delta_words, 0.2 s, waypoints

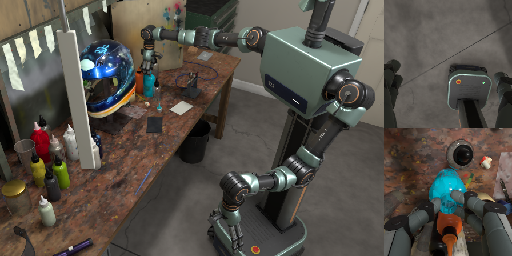R -174 944 1682, 0 100 0, -37 0 -93, 11, tips 0 -16 146, 12 12 147, -12 12 147. L 187 989 682, 0 100 0, -53 0 85, 126, tips 0 75 145, 12 -74 147, -12 -74 147. Camera 1845, 5 62 78, 100 -7 0

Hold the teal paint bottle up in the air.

R right 0 close 11t500523490i500486494m500486494 L right 0 tipaway 0
